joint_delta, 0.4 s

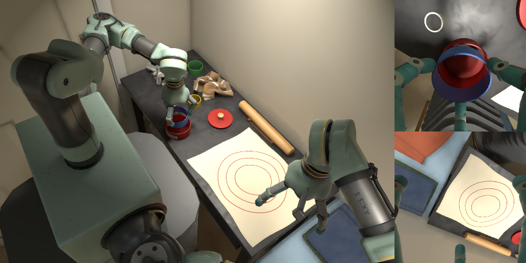R joints 100 52 -78 124 -120 129 119, 387 -234 1091, 0 0 -100, 0 100 0, 142, tips 0 -82 147, 71 41 147, -71 41 147. L joints 77 61 -85 133 -134 109 15, 357 266 927, 0 0 -100, 93 -38 0, 75, tips 0 47 146, 38 -22 146, -39 -22 146. Torso joints 389. Base. Camera 32 -342 1732, 34 50 -80, 84 -55 2

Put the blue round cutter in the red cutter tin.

Rt500500500m500500500 L496485503503498502516485t500492499i491505498m510506498 B500500500
